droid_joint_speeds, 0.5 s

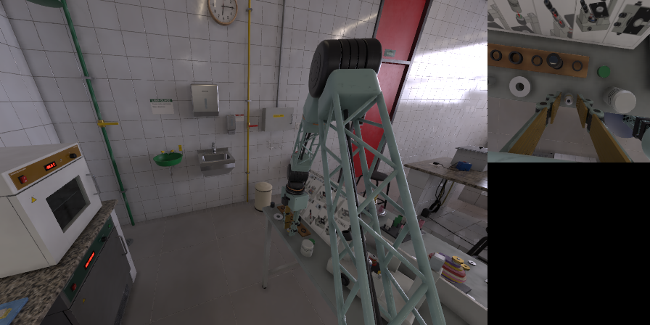R joints 25 36 115 1 29 -115, 652 -286 48, 0 0 -100, -100 0 0, 42. Torso joints 65. Base. Camera 68 180 713, 88 -30 -37, -32 -95 0

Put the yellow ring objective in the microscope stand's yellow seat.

[0.00, 0.00, 0.00, 0.00, 0.00, -0.01, 0.92, 0.000, 0.000, 0.000, 0.000]
